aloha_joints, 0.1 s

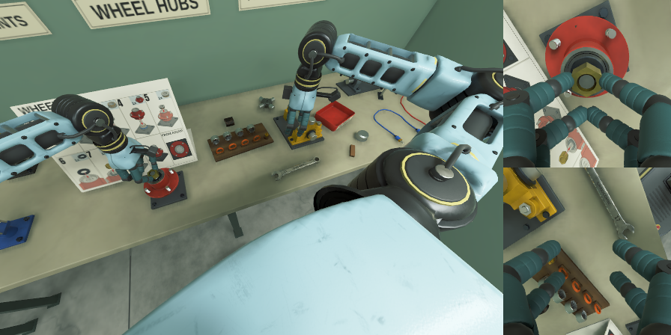R joints 90 93 -83 124 -86 96 76, 362 -379 187, 0 0 -100, -71 71 0, 48, tips 18 -33 131, 19 32 131, -19 32 131, -19 -32 131. L joints 98 25 -105 87 -82 79 -159, 505 79 126, 0 -1 -100, -78 63 0, 21, tips 19 18 130, 19 -19 131, -19 -5 126, -19 6 126. Torso joints 734. Base. Head -35 58. Camera 111 -41 569, 43 -30 -85, -57 -82 0
[1.709, 0.436, -1.828, 1.514, -1.431, 1.373, -2.773, 0.19, 0.019, 0.018, 0.130, 0.019, -0.019, 0.131, -0.019, -0.005, 0.126, -0.019, 0.006, 0.126, 1.575, 1.618, -1.450, 2.162, -1.503, 1.672, 1.333, 0.43, 0.018, -0.033, 0.131, 0.019, 0.032, 0.131, -0.019, 0.032, 0.131, -0.019, -0.032, 0.131, 0.734, 0.000, 0.000, 0.000, -0.603, 1.013]

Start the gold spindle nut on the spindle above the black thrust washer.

[1.711, 0.432, -1.832, 1.517, -1.437, 1.375, -2.758, 0.07, 0.019, 0.019, 0.130, 0.019, -0.020, 0.131, -0.019, -0.006, 0.126, -0.019, 0.007, 0.126, 1.575, 1.618, -1.450, 2.162, -1.502, 1.672, 1.333, 0.43, 0.018, -0.033, 0.131, 0.019, 0.033, 0.131, -0.019, 0.032, 0.131, -0.019, -0.032, 0.131, 0.734, 0.000, 0.000, 0.000, -0.602, 1.013]
